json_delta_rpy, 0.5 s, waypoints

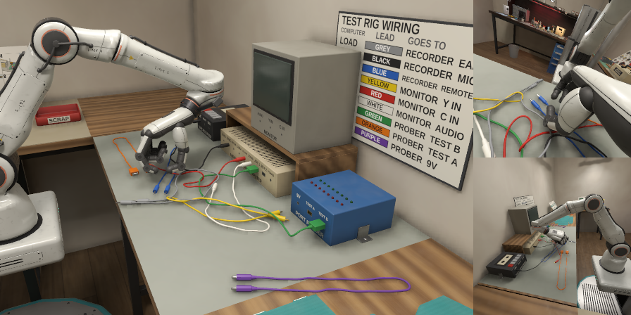R 462 -106 32, -20 -30 -93, -98 5 19, 8, tips 25 46 155, 25 87 157, 9 62 105, -14 57 94, -30 55 85. Base. Camera 223 -1093 519, 39 83 -40, 90 -43 0

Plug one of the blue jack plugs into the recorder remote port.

{"arm": {"position": {"x": -19.6, "y": -16.8, "z": -12.7}, "rotation": {"roll": -0.7, "pitch": -17.8, "yaw": 3.7}, "grip": 0.05, "thumb": {"thumb_x": 0.1, "thumb_y": 0.0, "thumb_z": -0.1}, "index": {"index_x": -0.1, "index_y": 0.1, "index_z": 0.0}, "middle": {"middle_x": 0.1, "middle_y": -0.3, "middle_z": -0.5}, "ring": {"ring_x": -0.1, "ring_y": 0.2, "ring_z": -0.3}, "little": {"little_x": -0.5, "little_y": 0.8, "little_z": -0.6}}}
